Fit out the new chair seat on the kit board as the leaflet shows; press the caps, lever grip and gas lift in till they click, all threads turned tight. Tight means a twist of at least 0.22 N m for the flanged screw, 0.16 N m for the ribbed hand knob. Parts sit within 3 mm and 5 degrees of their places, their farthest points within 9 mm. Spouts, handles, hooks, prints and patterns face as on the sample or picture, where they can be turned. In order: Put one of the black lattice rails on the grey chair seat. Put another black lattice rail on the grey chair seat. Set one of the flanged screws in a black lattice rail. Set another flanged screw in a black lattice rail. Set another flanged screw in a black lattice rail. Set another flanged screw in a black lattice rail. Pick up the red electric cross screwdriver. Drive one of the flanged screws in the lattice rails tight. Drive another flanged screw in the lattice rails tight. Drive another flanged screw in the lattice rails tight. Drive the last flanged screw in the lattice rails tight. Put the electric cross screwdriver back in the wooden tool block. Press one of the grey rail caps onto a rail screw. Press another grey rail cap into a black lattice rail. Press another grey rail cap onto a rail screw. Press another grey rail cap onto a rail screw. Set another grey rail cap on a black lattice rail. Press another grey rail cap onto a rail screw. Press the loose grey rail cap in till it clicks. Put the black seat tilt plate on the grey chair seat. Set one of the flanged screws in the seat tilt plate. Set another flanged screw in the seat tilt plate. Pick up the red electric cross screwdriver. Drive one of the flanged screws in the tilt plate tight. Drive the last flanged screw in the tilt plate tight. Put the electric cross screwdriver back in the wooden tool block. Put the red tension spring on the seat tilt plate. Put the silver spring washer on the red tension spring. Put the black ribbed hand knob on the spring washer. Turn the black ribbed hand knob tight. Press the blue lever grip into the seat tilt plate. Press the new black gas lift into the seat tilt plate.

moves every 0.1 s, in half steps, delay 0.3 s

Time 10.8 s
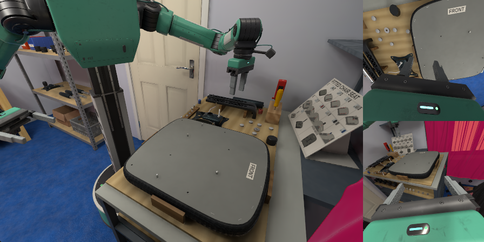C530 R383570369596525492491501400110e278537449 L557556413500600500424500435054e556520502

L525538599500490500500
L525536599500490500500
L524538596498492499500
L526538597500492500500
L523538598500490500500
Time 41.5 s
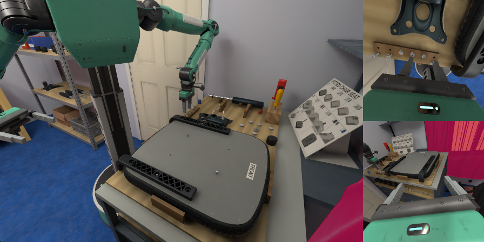C530 R383570369596525492491501400110e278537448 L509610479500600499449499414053e546504548

hold
L500498500
L503498499
hold
L500500500
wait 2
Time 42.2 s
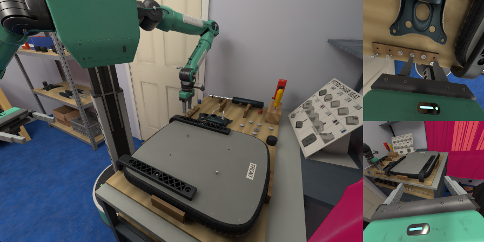C530 R383570369596525492491501400110e278537448 L509610479500600499450499414053e546505548

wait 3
L499498502499500502473
hold
L500498500500500500500
L498500499
L498506499
L497518501
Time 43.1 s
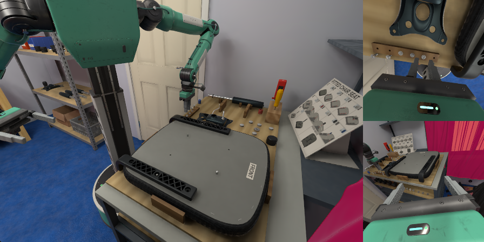C530 R383570369596525492491501400110e278537448 L509610479499600499450499414026e546504548

L497528501
L497532501e504518486
L499530502
L500524500
L499516502
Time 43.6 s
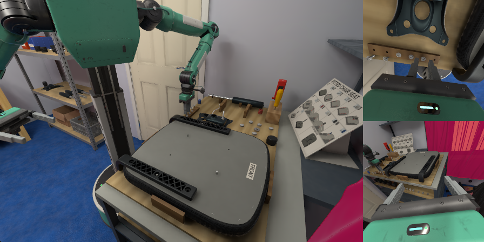C530 R383570369596525492491501400110e278537448 L509615479500600499449499414026e546507547

hold
hold
hold
L500498500500500500474
hold
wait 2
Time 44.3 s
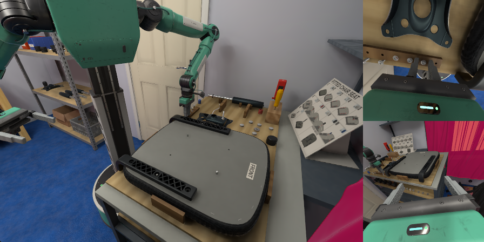C530 R383570369596525492491501400110e278537448 L509620479499600499450499414026e547510545

hold
hold
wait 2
L497488501
L497470501
L496446495
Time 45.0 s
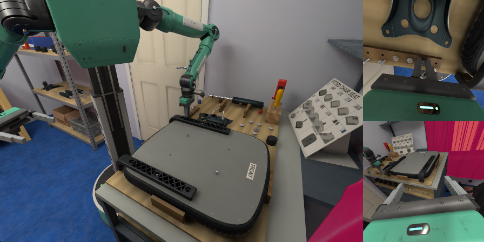C530 R383570369596525492491501400110e278537448 L509619479499600499450499414012e547510545

L492422486
L481414467
L472422444
L460442425
L455460415
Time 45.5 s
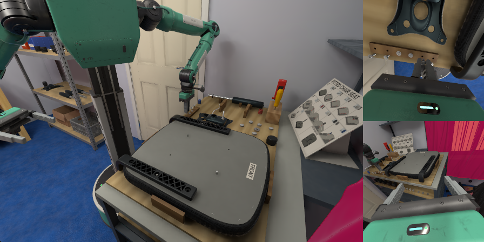C530 R383570369596525492491501400110e278537448 L508609478500600499449499414012e547505547

L452474408
L451484405e507586396
L451490405e501580387
L451494405
L450494407
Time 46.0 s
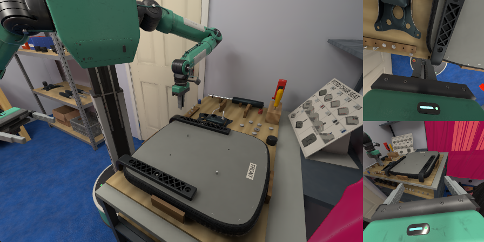C530 R383570369596525492491501400110e278537448 L499595459500600499449499414012e550518533

L450494407
L450494407
L452494408e470540386
L452494408e466532389
L452494408e461526393
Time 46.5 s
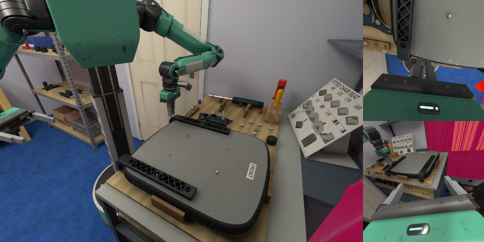C530 R383570369596525492491501400110e278537448 L486593433500600499449499414012e548537504

L450494407
L452494408498502499500
L452494408
L452494408
L452494408e448498410
